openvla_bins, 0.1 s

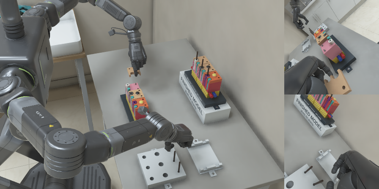R 123 186 1143, 1 73 69, 81 -41 42, 10, tips 17 29 106, 18 62 107, 6 44 73, -10 40 65, -21 39 59. L -35 -116 1512, 2 74 68, -19 -66 73, 34, tips 15 -12 124, 14 -77 125, 6 -45 63, -10 -41 57, -22 -41 51. Base. Camera 1037, -1 -73 -68

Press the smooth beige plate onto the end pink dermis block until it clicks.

128 128 128 128 128 128 19 128 129 128 128 129 128 128 128 128 128 128 128 128 128 128 128 129 117 128 145 144 51 128 128 128 128 128 128 128 128 128 128 127 127 128 128 128 128 128 128
